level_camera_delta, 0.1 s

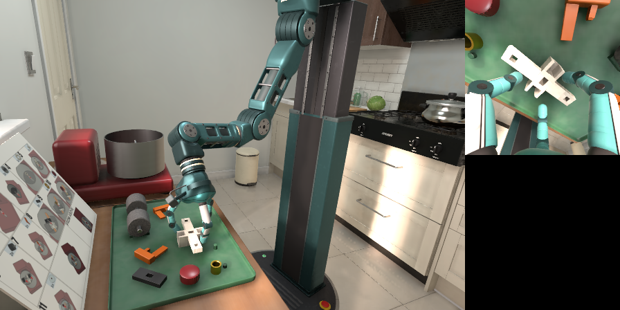R -79 409 620, 0 100 0, -53 0 85, 76, tips 0 -47 152, 40 23 152, -40 23 153. Base. Camera 445, 1 31 95, 100 -4 0

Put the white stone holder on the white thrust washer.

R500502500500500500501t500499500i501500500m501500500 B500500500
